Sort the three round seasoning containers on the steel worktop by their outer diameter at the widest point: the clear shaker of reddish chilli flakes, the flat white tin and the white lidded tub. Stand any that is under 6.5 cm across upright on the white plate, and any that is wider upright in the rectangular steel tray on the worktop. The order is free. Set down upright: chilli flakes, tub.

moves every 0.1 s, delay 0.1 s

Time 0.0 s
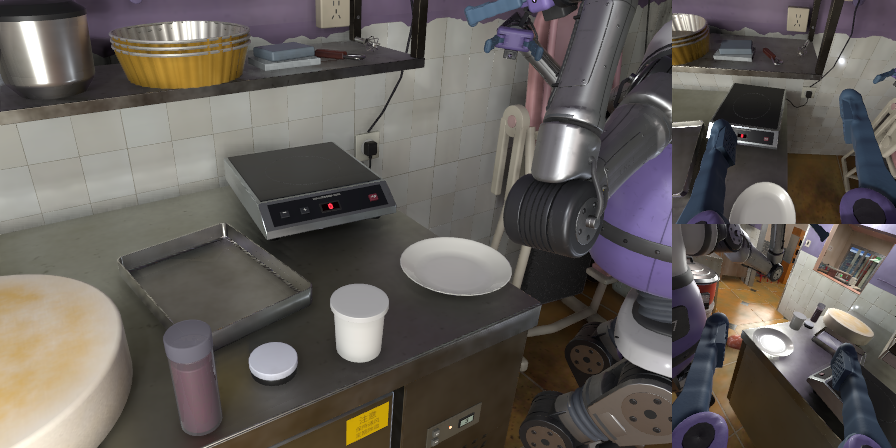C528 R607557571473507404404489527100e682605612 L567522478452529583578470555100e573576398

hold
L496503496
L490508491500499500500
L482514483499496499500
L474520476497493497500
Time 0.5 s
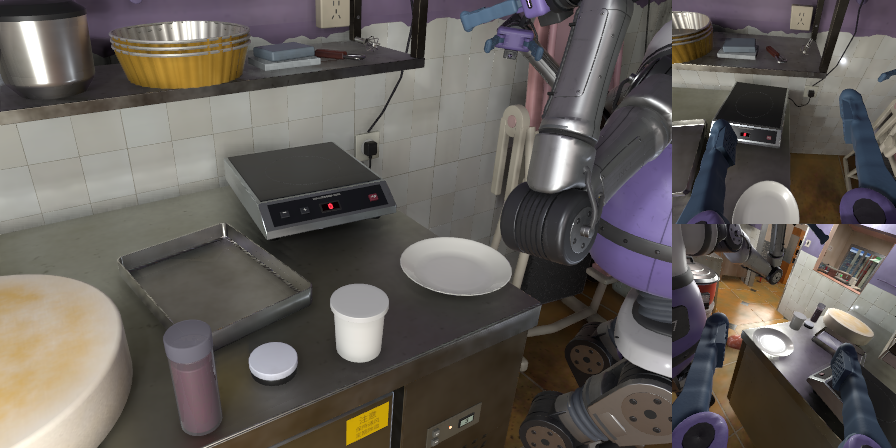C528 R607557571472507404404489527100e682605612 L563526474450530582576469557100e573583401

L469524471496490496500e509526506
L467526469495488496500e517522497
L466526468495487495500e523518489
L466526467495487495500e525514487
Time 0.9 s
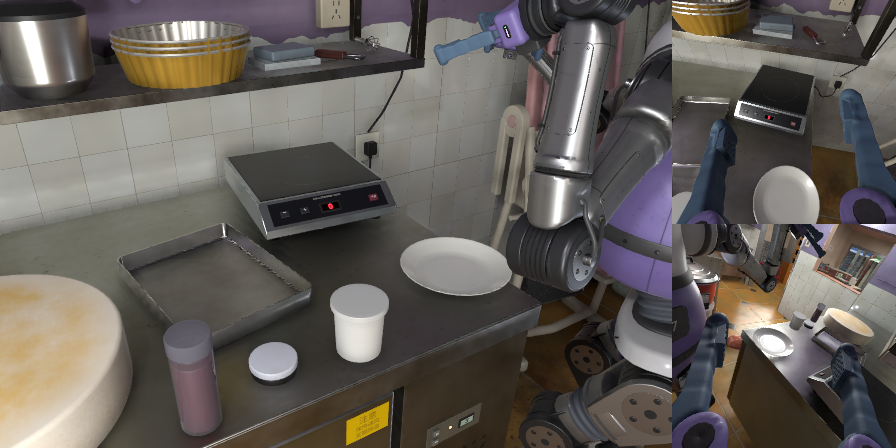C528 R607557571472507404404489527100e682605612 L549537461440538571564469571100e580593401

L466527467495486495500e525511486
L466526468494486496500e521510490
L466526467494486496500e516509495
L466527467495486495500e513508497
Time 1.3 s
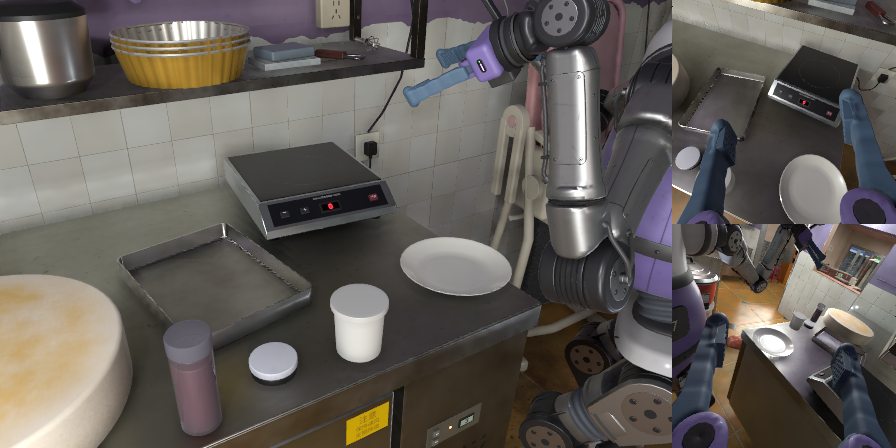C528 R607557571472507404404489527100e682605612 L534548446431548554546471584100e589598398

L466527468495487495500
L466526468495487496500
L466526467495486496500
L466526467495486496500
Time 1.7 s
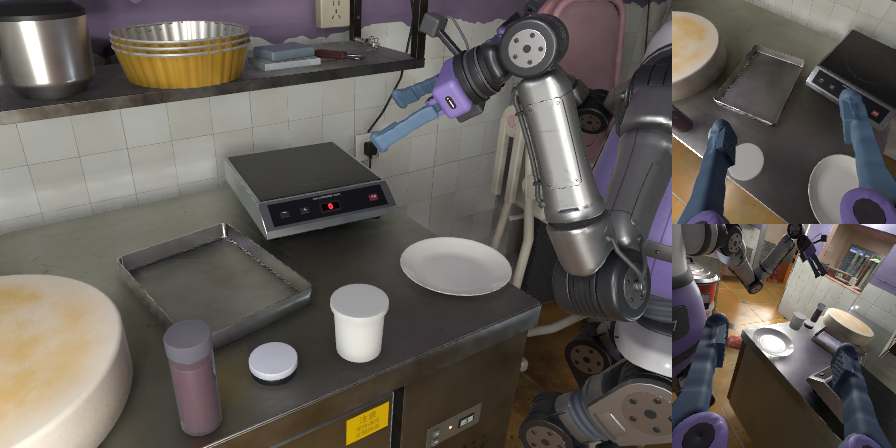C528 R607557571472507404404489527100e682605612 L519560432426556537527474593100e593601396

L466527468495487496500
L466526468495487496500
L466526468494486496500
L466526468494486496500
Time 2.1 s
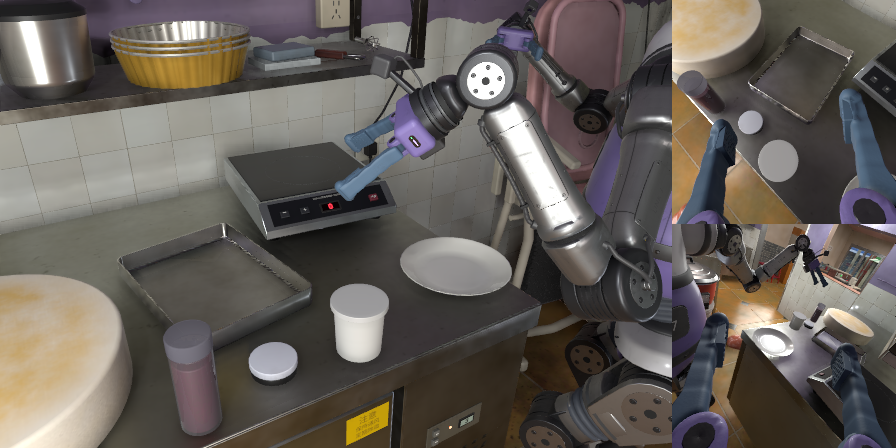C528 R607557571472507404404489527100e682605612 L506571419425563520509479597100e595600395

L467526468495487496500
L467526468495487496500
L467526468495486496500
L466526469495486496500
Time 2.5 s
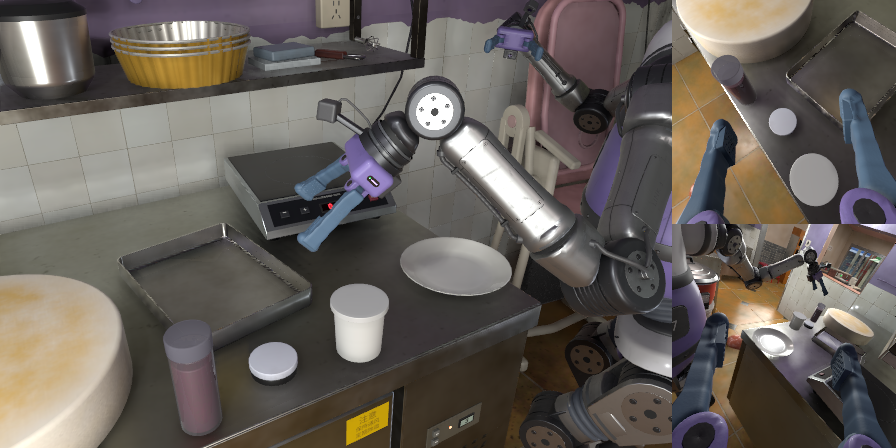C528 R607557571472507404404489527100e682605612 L490585403428570498485488598100e592595393

L466526469495487496500
L467526469495487497500
L468526471495488497500
L469526473496490497500
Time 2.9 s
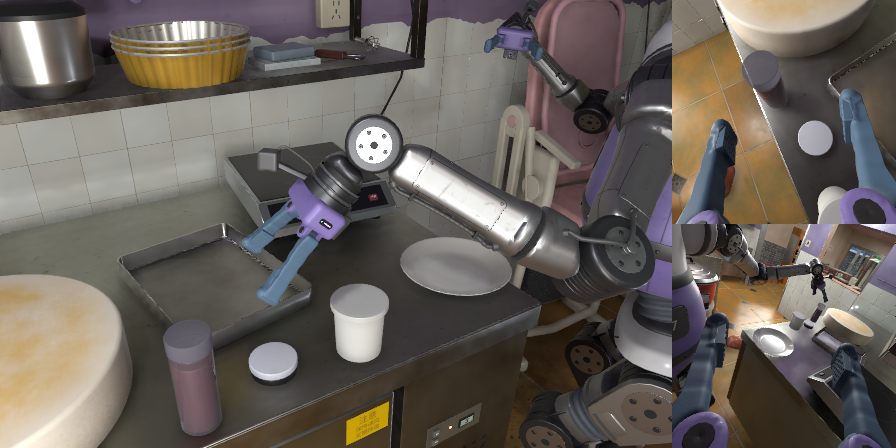C528 R607557571472507404404489527100e682605612 L476597389436574480467497594100e585587392

L474522477497493499500
L481516484
L488509492500499501500
L495503497
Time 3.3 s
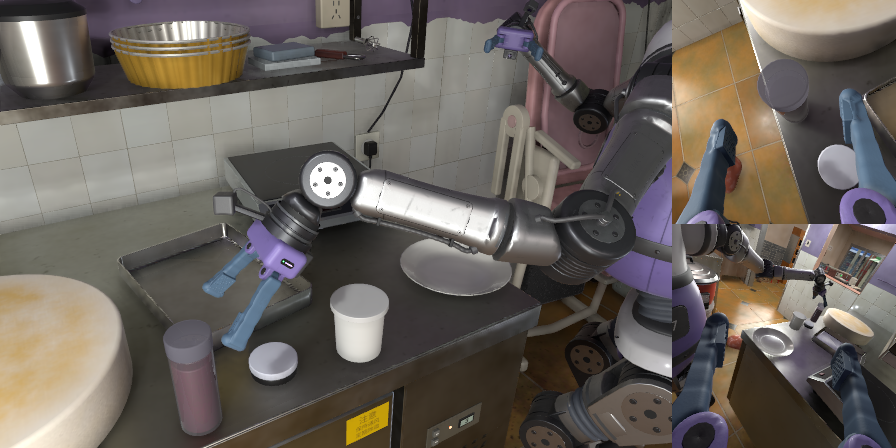C528 R607557571472507404404489527100e682605612 L468605382438574474461500592100e580582394

hold
hold
L499500500
L497506500
L493514499
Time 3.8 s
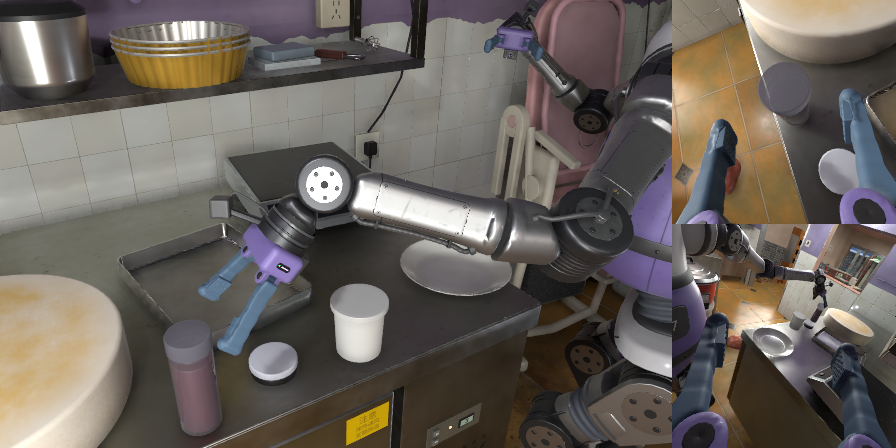C528 R607557571472507404404489527100e682605612 L467605382438574474461500592100e579581394

L488524497
L485529495
L483529494
L483526494
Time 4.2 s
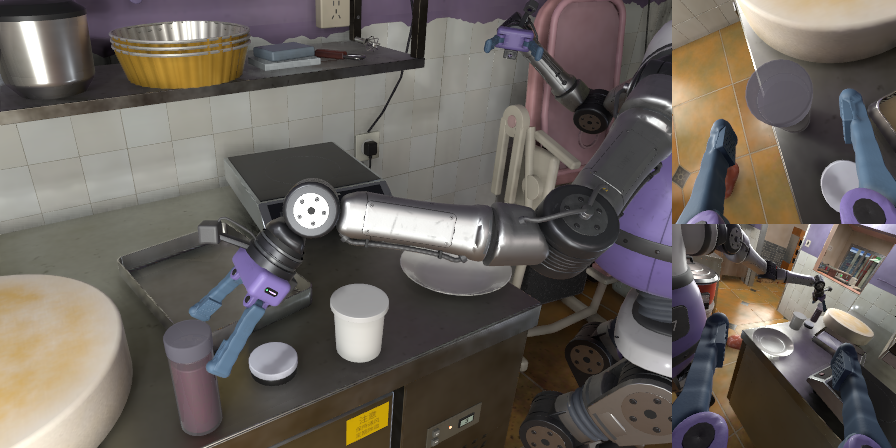C528 R607557571472507404404489527100e682605612 L462616380438574474460500592100e575582399

L487518495
L491511496499500500460
L495506498499500500460
L497503499500500500460
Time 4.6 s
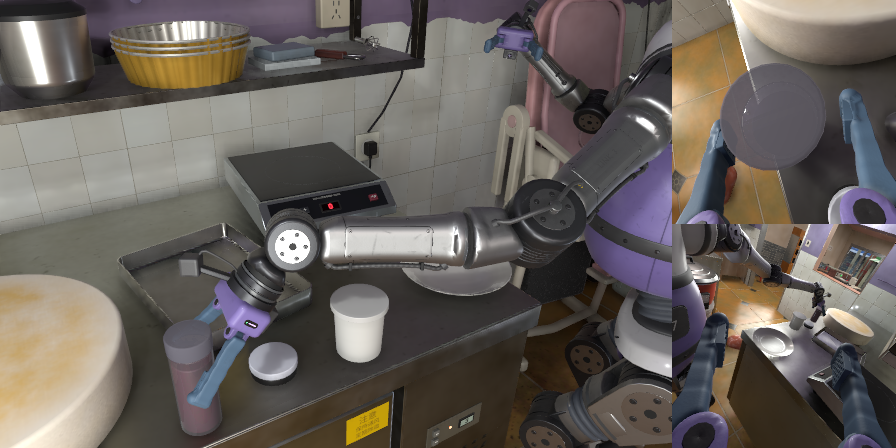C528 R607557571472507404404489527100e682605612 L456623378438574473460500592100e570583406

L499502500500500500460
L500500500500500500476
L500500500
hold
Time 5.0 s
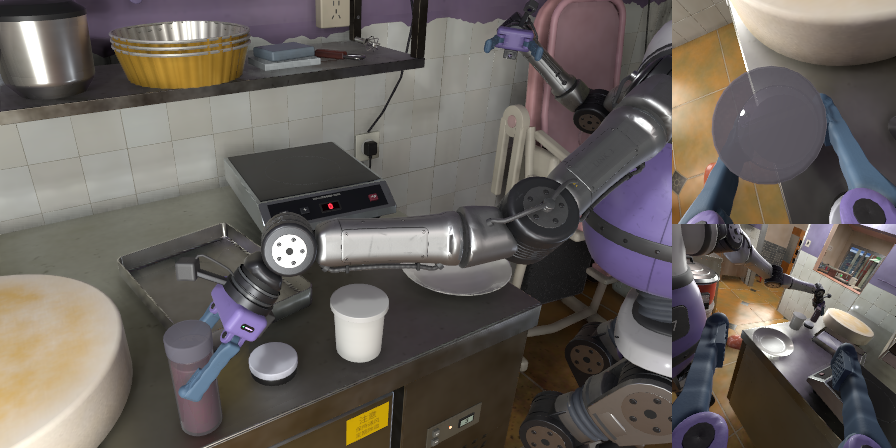C528 R607557571472507404404489527100e682605612 L456624378438574473461500592054e569582406

hold
L500500500500500500493
hold
L500500500500500500504
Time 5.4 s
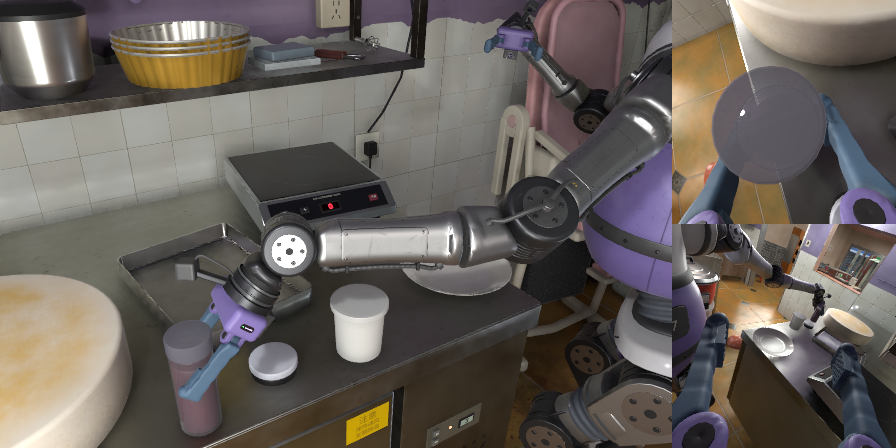C528 R607557571472507404404489527100e682605612 L456624378438574473461500592054e569582406

hold
L500499500
L500493500
L501485501
L505476510500502500500
L510470521500506501500e516498480
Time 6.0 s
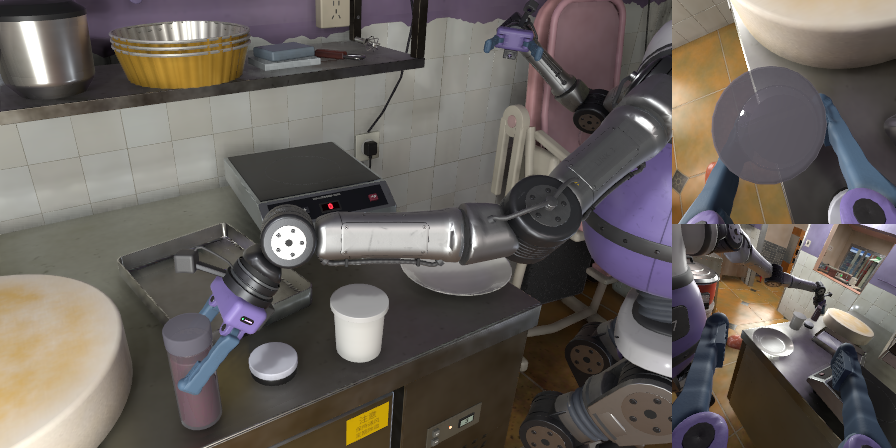C528 R607557571473507404404489527100e682605612 L457618380438574474462500592054e571581403

L516475534500511500500e520501478
L520483544500516500500e522505480
L522489549501518500500e521510485
L523493549501518500500
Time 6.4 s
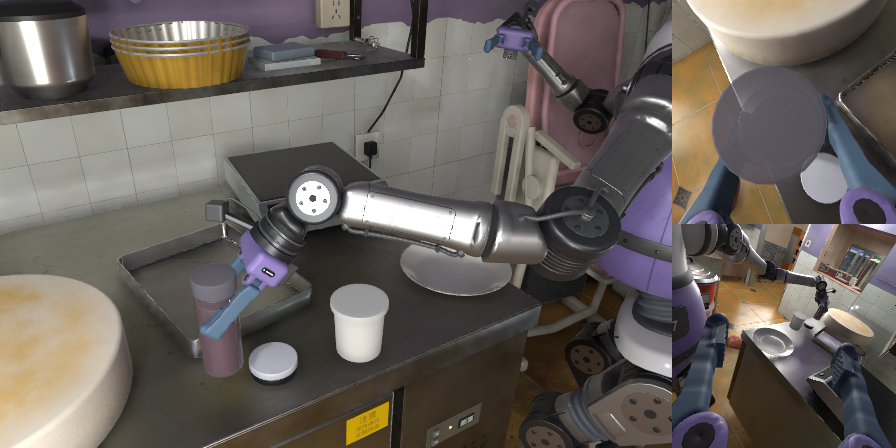C528 R607557571473507404404489527100e682605612 L465610397433574488482500598054e580583395

L523495549500518499500
L523497550500519499500
L525497549501519500500
L527498547501518500500
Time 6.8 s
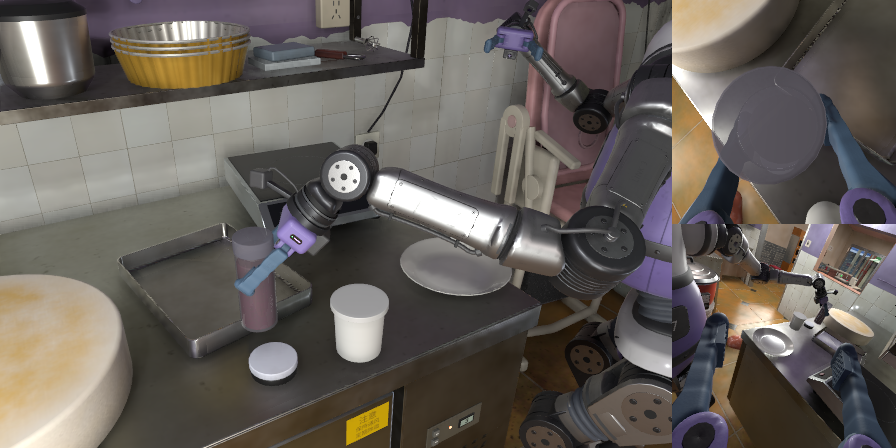C528 R607557571473507404404489527100e682605612 L475608419433574506509500600054e586589393

L530498546500518500500
L533498544500519500500
L536497541500519500500
L539497538500518499500
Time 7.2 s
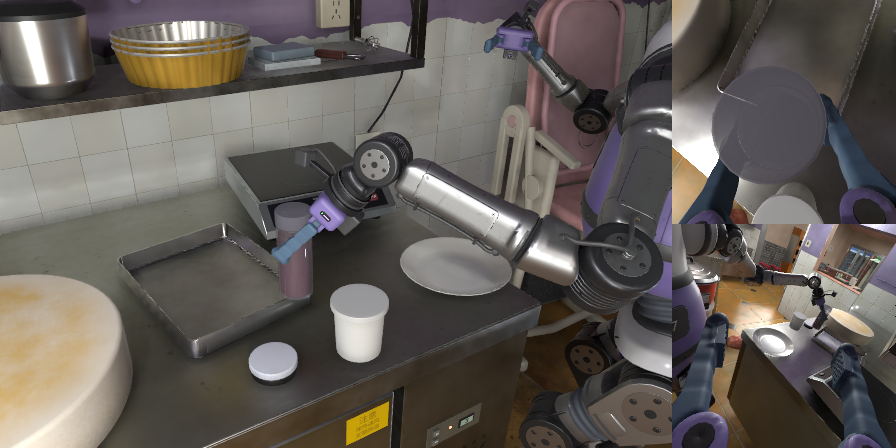C528 R607557571473507404404489527100e682605612 L487608436436574521532501595054e591592392

L542498535501518499500
L544498532501519500500
L547498529500519500500
L548498526500518499500
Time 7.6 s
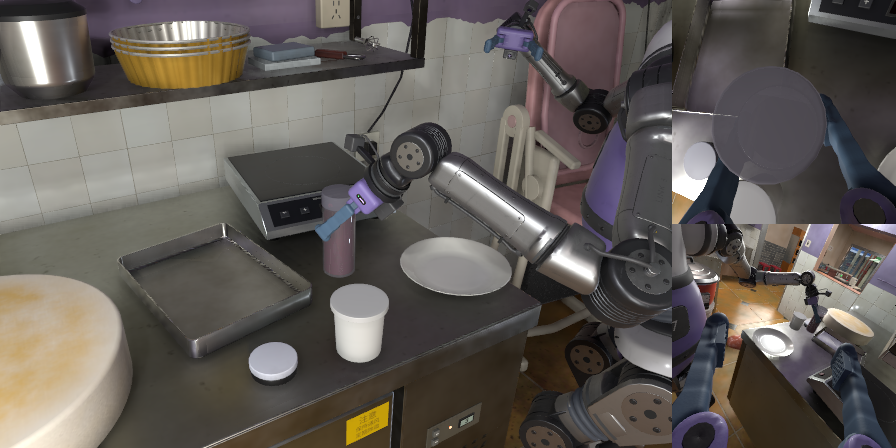C528 R607557571473507404404489527100e682605612 L509607452445574540559501580054e600598390

L550498522500518499500
L551498519501519500500
L552499518501519500500
L552500517500519500500
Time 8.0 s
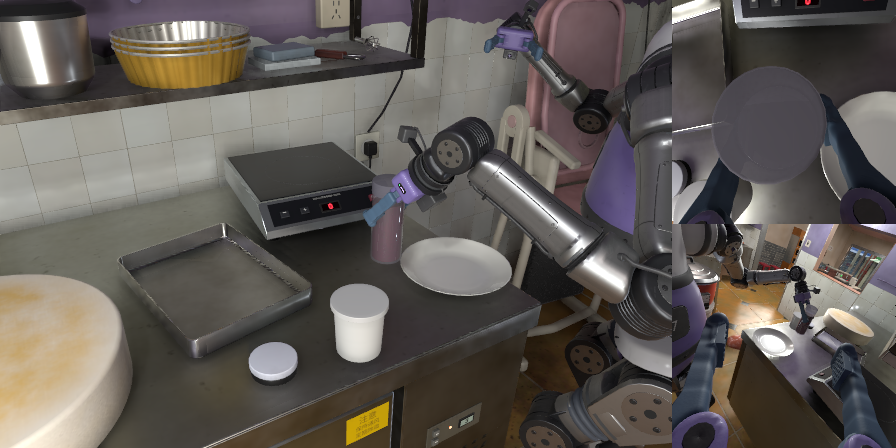C528 R607557571473507404404489527100e682605612 L531606461458574553579500561054e611602389

L552503517500519499500
L552507516500518499500
L548513515500516500500
L541518513501513500500
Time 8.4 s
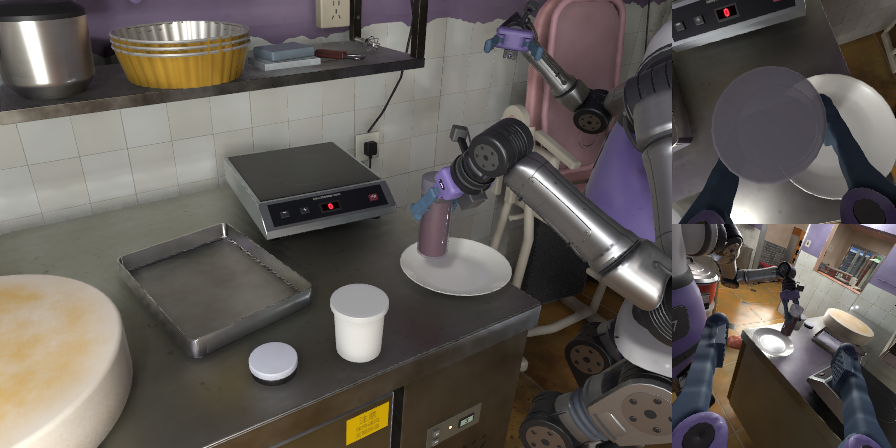C528 R607557571473507404404489527100e682605612 L553609468473574562592501539054e623605389

L527521508501508499500
L514520504500504499500
L505512501
hold
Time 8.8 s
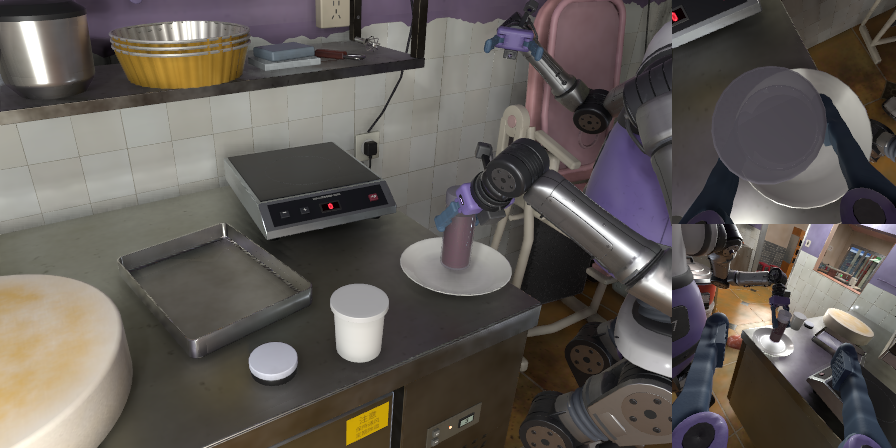C528 R607557571473507404404489527100e682605612 L561617470479574564595500532054e631607390

L500500500
hold
L500500500
L500505500
L500510500
L500510500
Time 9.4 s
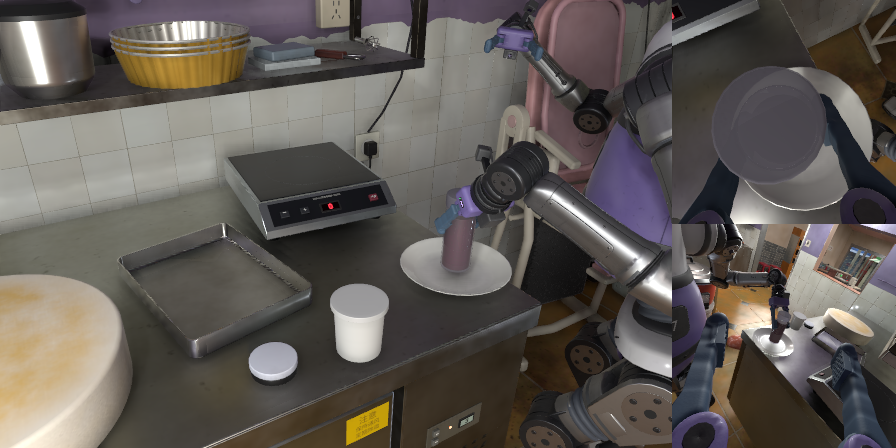C528 R607557571472507404404489527100e682605612 L561619470479574564595500532054e632608390

L500507500
L501505500
L501504500
hold
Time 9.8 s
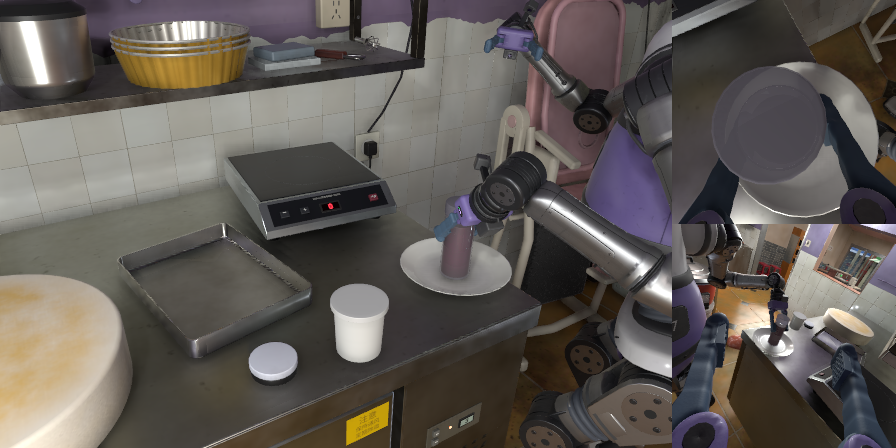C528 R607557571472507404404489527100e682605612 L561622470479574564595500532054e634608391

hold
hold
L499501499500500500540
L499501499500500500540
L500500500500500500540
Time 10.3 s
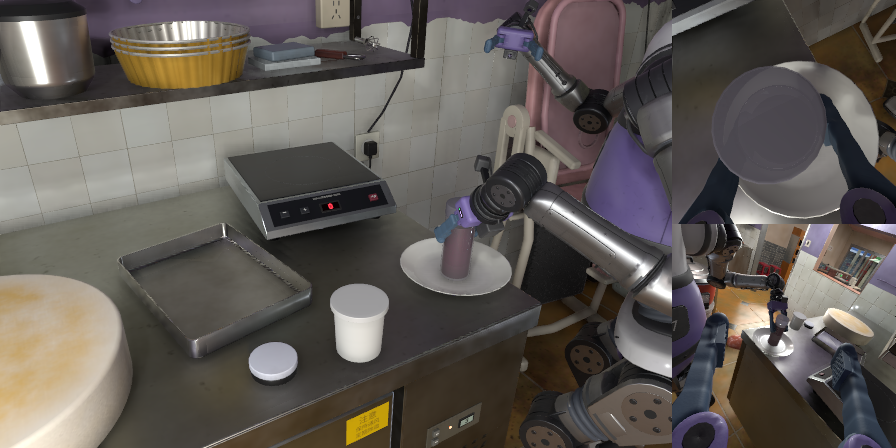C528 R607557571472507404404489527100e682605612 L561622470479574564595500532066e634608391

L500500500500500500522
L500500500
hold
hold
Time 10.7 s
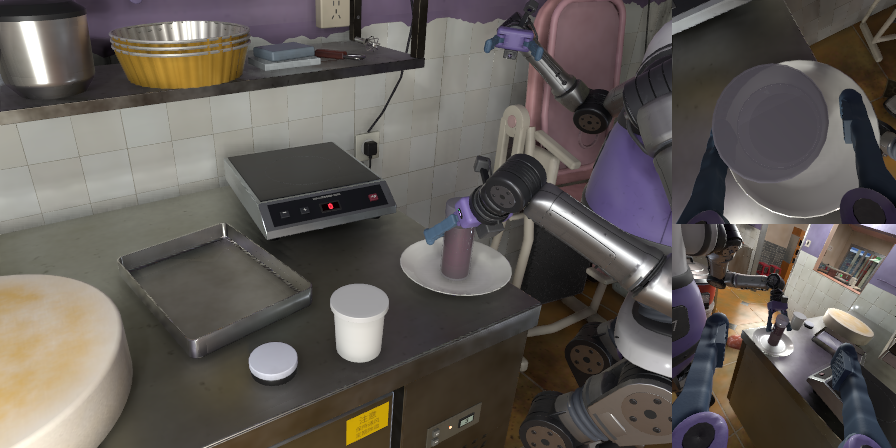C528 R607557571472507404404489527100e682605612 L561622470479574564595500532100e634608391

hold
L502493496
L503484490
L504475483500499500500
L503469477501496500500
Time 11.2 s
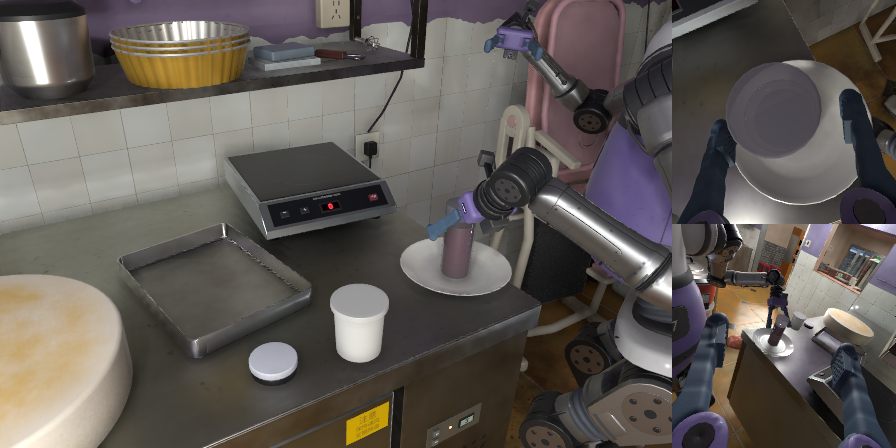C528 R607557571473507404404489527100e682605612 L562616466478574564595500532100e635606389

L498471471501491501500
L492477466501486502500
L487485464502483501500
L483490463502483501500
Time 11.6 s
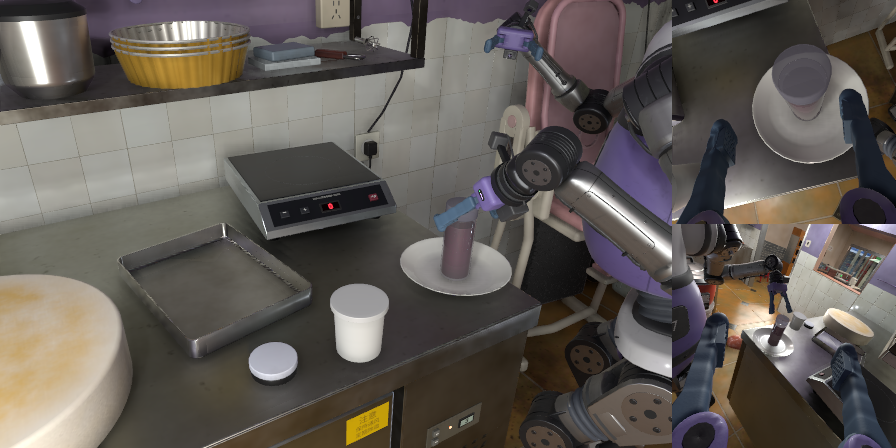C528 R607557571473507404404489527100e682605612 L559605452465572560587501550100e641606390

L479495463502483502500
L477498462501483502500
L477501463501483502500
L476503464502483502500
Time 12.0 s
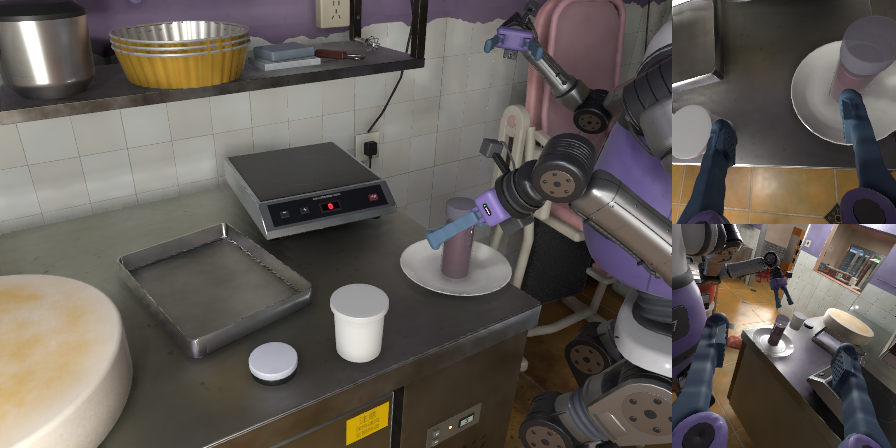C528 R607557571473507404404489527100e682605612 L549604435449570550571501570100e644608392

L475506465502483502500
L474508465501482502500
L474511467501482502500
L474515470501483502500
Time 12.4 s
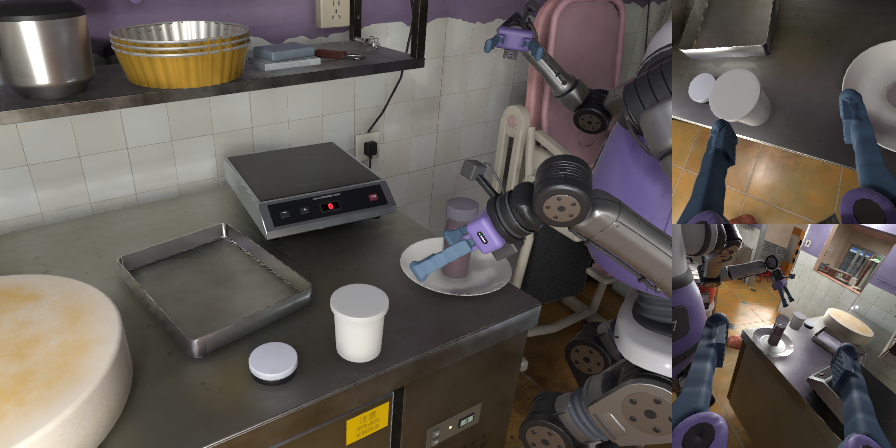C528 R607557571472507404404489527100e682605612 L538607420435567537550501586100e643610394

L475521477501484502500
L478525483501485502500
L484523491501490502500
L489518498500495501500
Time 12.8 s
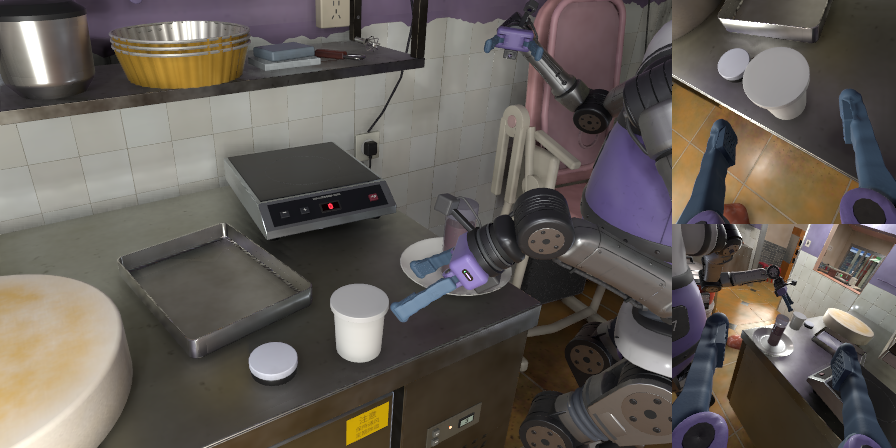C528 R607557571472507404404489527100e682605612 L529617411427564524532500595100e642615398

L494510501
hold
hold
hold
L496506502
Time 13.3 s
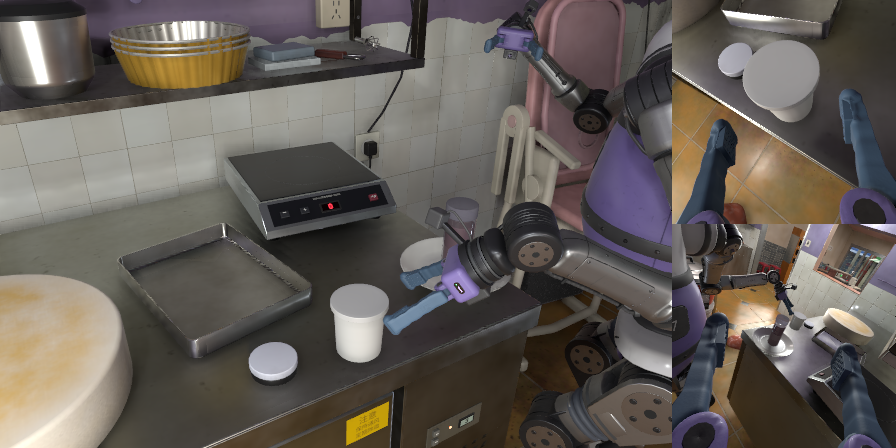C528 R607557571472507404404489527100e682605612 L527620412427564523530500595100e641616399

L490514504
L482522507
L477528509
L475528509
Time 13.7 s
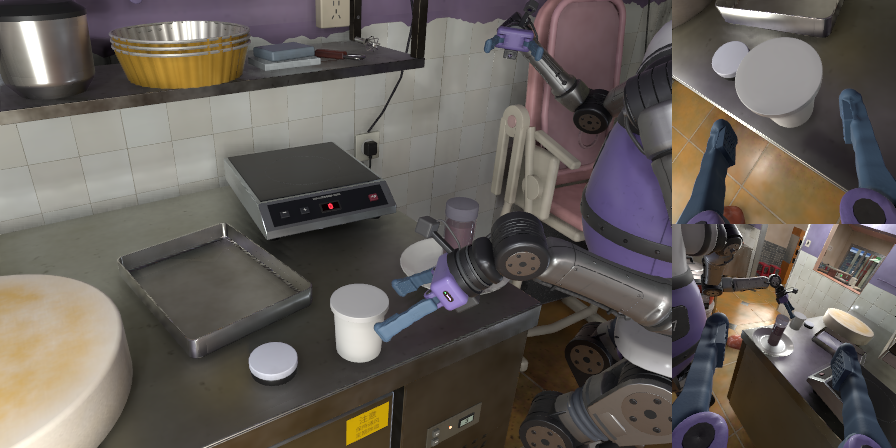C528 R607557571472507404404489527100e682605612 L521627414427564523530500595100e637618401

L477524507
L483517505
L489511504500500500477
L494506502
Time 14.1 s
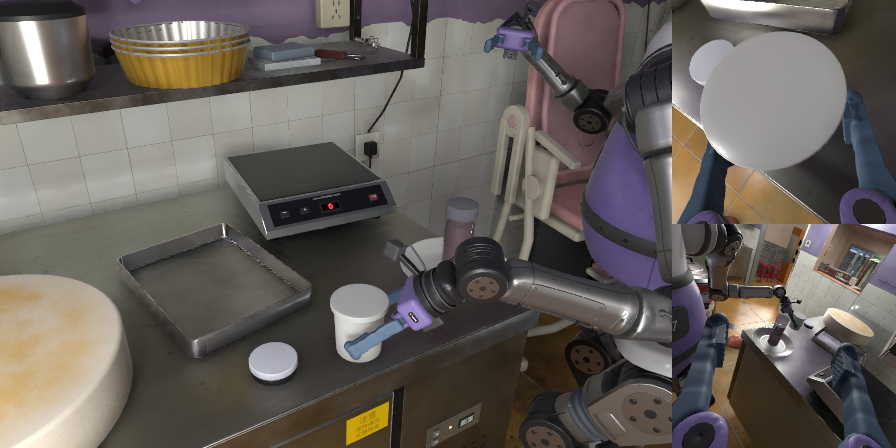C528 R607557571472507404404489527100e682605612 L513637417427564523530500595100e630620404

L497503501
hold
L499501500500500500493
hold
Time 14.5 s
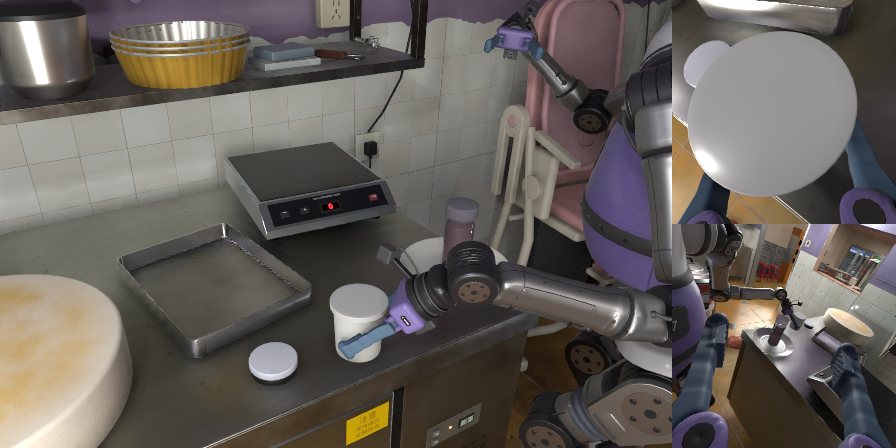C528 R607557571472507404404489527100e682605612 L511638417427564523530500595080e630620404

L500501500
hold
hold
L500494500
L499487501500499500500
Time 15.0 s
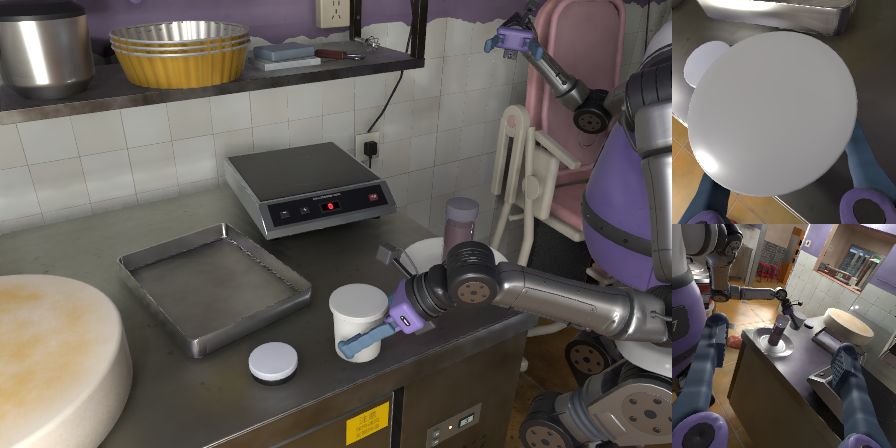C528 R607557571472507404404489527100e682605612 L511637417427564523530500595080e629620404

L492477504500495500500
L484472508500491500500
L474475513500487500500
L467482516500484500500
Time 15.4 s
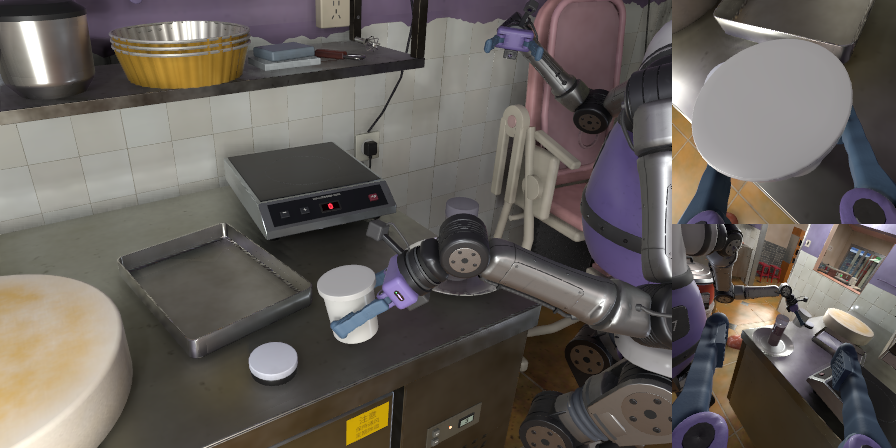C528 R607557571472507404404489527100e682605612 L504627421425565514518500598082e620621406

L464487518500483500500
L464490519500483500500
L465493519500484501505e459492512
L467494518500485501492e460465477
